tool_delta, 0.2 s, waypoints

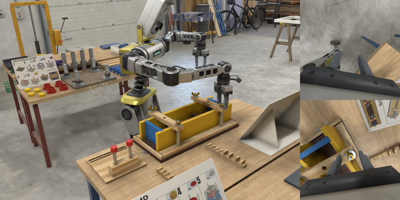R 369 630 1393, 1 100 -1, 32 -2 -95, 52. L 346 573 1983, 0 100 0, 81 0 -58, 50. Base. Camera 1604, -2 39 92, 100 5 0

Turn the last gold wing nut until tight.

R500500500500500500462 L500500500 B500500500
